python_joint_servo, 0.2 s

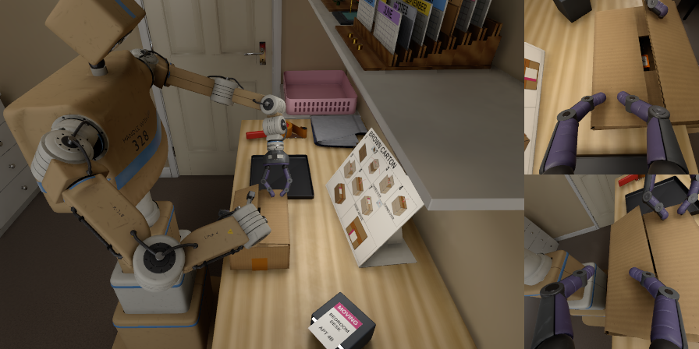R joints 54 37 -62 84 -68 23 140, 349 -98 164, -21 80 -56, 93 -1 -37, 52, tips 0 -34 146, 0 34 147. L joints 64 15 -64 54 -67 4 115, 476 47 131, 2 -65 -76, -100 2 -5, 16, tips 0 17 146, 0 -16 146. Torso joints 589. Base. Camera 435 -843 872, -1 80 -60, 100 0 -2
right.servo_j([0.934, 0.648, -1.078, 1.475, -1.188, 0.397, 2.452])
right.gripper.move(0.052)
right.move_thumb(0.000, -0.034, 0.146)
right.move_index(0.000, 0.034, 0.147)
left.servo_j([1.119, 0.263, -1.119, 0.944, -1.169, 0.063, 2.007])
left.gripper.move(0.016)
left.move_thumb(0.000, 0.017, 0.146)
left.move_index(0.000, -0.016, 0.146)
torso.move(0.589)
base.move(0.000, 0.000, 0.000)

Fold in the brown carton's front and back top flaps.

right.servo_j([0.895, 0.662, -1.092, 1.521, -1.122, 0.293, 2.389])
right.gripper.move(0.057)
right.move_index(0.000, 0.039, 0.147)
left.servo_j([1.117, 0.262, -1.122, 0.941, -1.167, 0.062, 2.004])
left.move_index(0.000, -0.016, 0.147)
